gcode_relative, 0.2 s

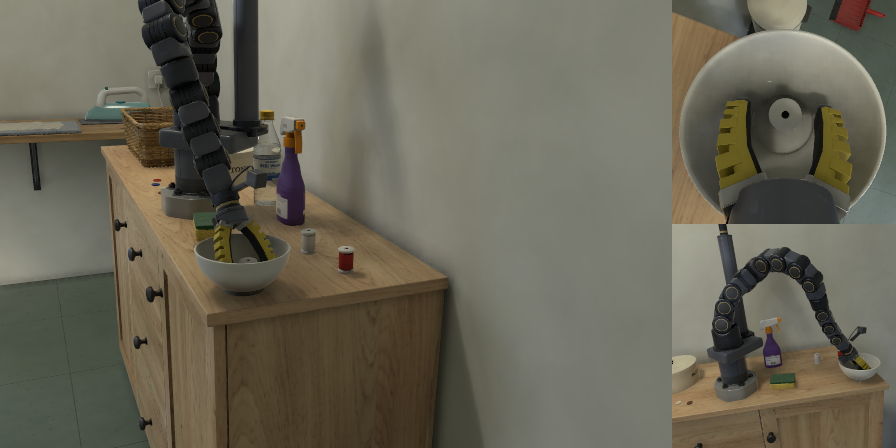R 367 312 48, 30 51 -81, 86 -51 0, 54. Camera 1244 775 412, -90 -32 -29, -35 94 3

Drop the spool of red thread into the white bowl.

G91 G1 X-10.6 Y1.4 Z24.1 A0.7 B0.0 C0.5 S52.5
